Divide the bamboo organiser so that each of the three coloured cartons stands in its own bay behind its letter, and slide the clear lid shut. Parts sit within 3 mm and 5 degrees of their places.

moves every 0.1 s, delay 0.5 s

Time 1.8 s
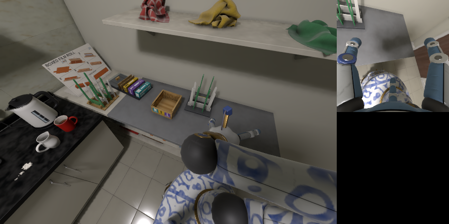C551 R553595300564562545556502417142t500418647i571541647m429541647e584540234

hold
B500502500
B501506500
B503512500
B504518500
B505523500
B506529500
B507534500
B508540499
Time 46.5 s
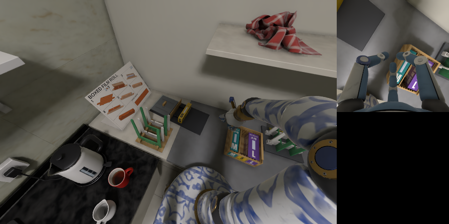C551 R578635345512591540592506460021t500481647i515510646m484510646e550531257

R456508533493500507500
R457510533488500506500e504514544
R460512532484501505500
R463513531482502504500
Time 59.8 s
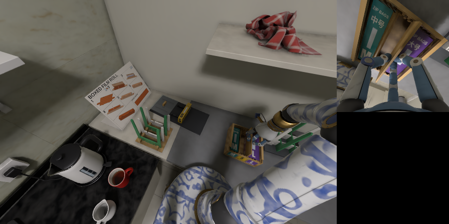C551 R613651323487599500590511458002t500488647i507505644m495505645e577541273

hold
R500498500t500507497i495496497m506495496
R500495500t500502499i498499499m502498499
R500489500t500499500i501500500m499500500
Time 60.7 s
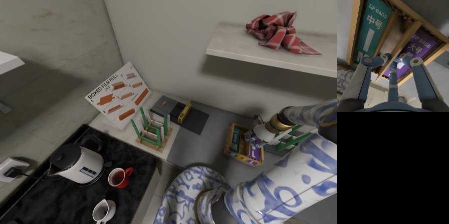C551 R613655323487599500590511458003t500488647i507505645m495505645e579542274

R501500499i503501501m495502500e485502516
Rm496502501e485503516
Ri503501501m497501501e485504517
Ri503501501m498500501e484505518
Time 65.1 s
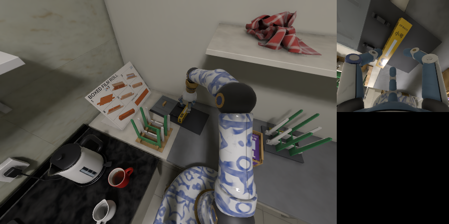C551 R529650383499600500587501450055t500465646i531518647m470518646e544557308

R500514500
R500510500
hold
hold
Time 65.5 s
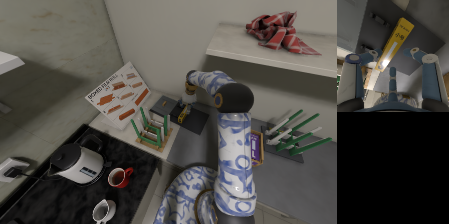C551 R529655383499600500586501449055t500465646i531518647m470518646e543559310

hold
Rt500504500i496498500m504498500
hold
Rt500504500i496498500m504498500
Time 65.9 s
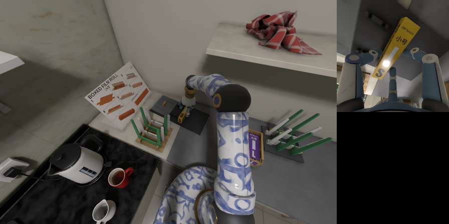C551 R529661383499600499586500449055t500465646i531518647m470518646e544561312

Rt500504500i496498500m504498500
Rt500504500i496498500m504498500
Rt500504500i496498500m504498500
Rt500499500i496497500m504497500
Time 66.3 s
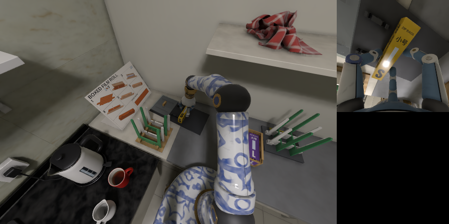C551 R529661383499600500586501449051t500467646i529517647m471517646e544561312

Ri500499500m504497500
Ri501500500m504497500
Rt500503499i498498499m501499499
Rt500507498i493496497m504497497
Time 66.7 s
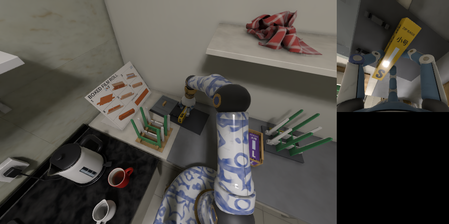C551 R529661383499600500586501449042t500471646i525515647m475515646e544561312

Rt500510497i489493496m508495496
Rt500510497i490493496m509494496
hold
hold
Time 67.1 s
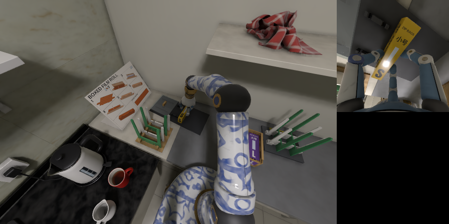C551 R529661383499600500586501449040t500469647i524514647m479513647e544561312

R500498500t500510497i496494498m503494498
R500488500
R500476500
R500465499
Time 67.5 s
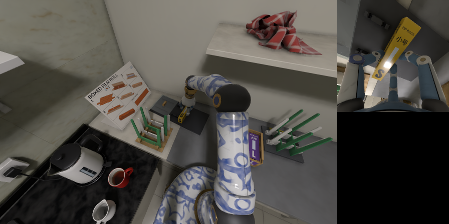C551 R529661383499600500586501449031t500471646i517512645m483512645e544561312

R502461498
R510467492t500509497i497493497m502493498
R520478484
R532489475500499500500
R539497468500498500500i495495497m505495497
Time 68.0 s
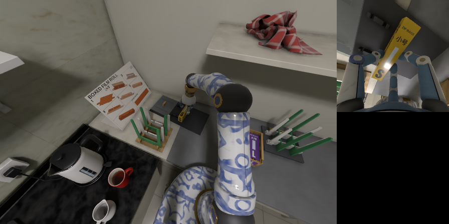C551 R529656383499600500586501449030t500471646i516512645m484512644e544560310

R542501465500498500500
R542501466499498500500
R542500466499498500500
R542499466
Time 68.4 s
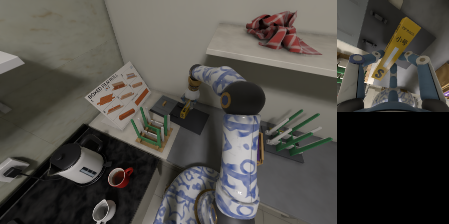C551 R533643379499600500586501449030t500471646i516511645m484511644e546553303

R542497466499499500500
R542496467499499500500e513490477
R542493468499498499500
R543491468
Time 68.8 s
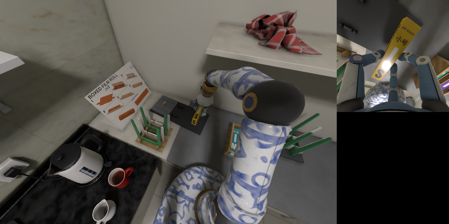C551 R550643366499600501588501452029t500471646i515512644m484512644e552544292

R542489469
R543489470499499500500
R544491470
R544493470500499500500
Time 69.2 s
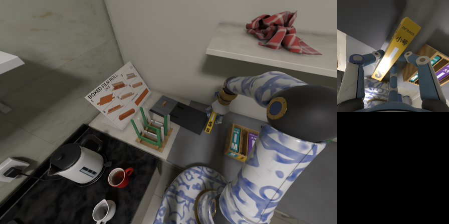C551 R568642352498600500588502453029t500471646i515512644m485512644e557539282

R542498471500498499500
R540502473
R530505481499499500500
R519504488
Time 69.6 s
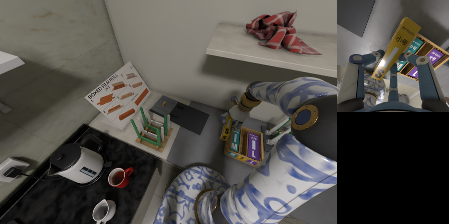C551 R587638339499600500589501455029t500471646i515512644m485512644e560536273

R508502494
R502500498
hold
hold
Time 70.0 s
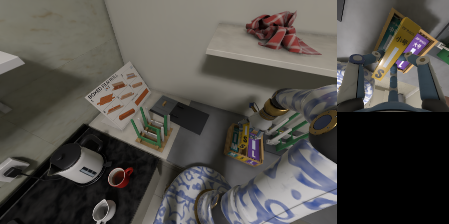C551 R605637327499600500590501457029t500471646i515512644m485512644e563535269

R500507501502500501500
R501514501503499502500
R501516500502499502500i497494498m503494498
R500513499501500502500
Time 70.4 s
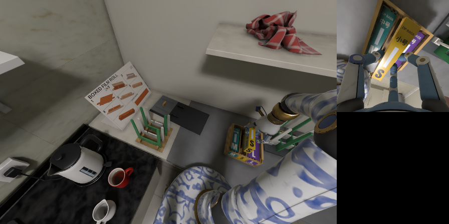C551 R610638324499600500591501458029t500471646i515512644m485512644e565536269

R499511500501500501500
R500511500
R500510500
R500508500
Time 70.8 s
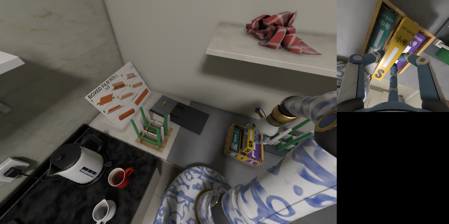C551 R610642324497600502591504458029t500471646i515512644m485512644e567536269

hold
R500501500
hold
hold
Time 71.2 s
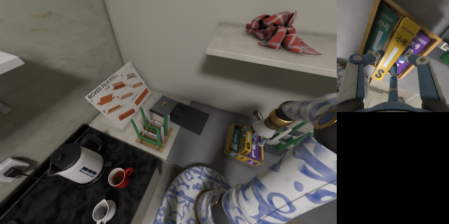C551 R610647324496600503591505458029t500471646i515512644m485512644e569537271

R500508499
R500515499
R500516499
R500513499
R499508499
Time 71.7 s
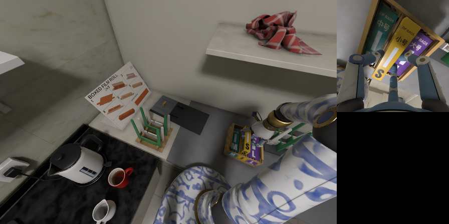C551 R610649324496600503591505458029t500471646i515512644m485512644e570538272

hold
hold
hold
R500498500t500505498i499497499m501497499
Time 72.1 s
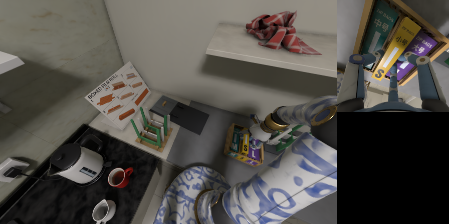C551 R610654324496600503591505458029t500471646i515512644m485512644e571539274

R500497500t500499500i499500500m501500500
R500495500i501500500m499500500
R500493500t500499500i502501500m498501500
R500489500t500499500i503501500m497501500
R500486500t500498500i503501500m497501500
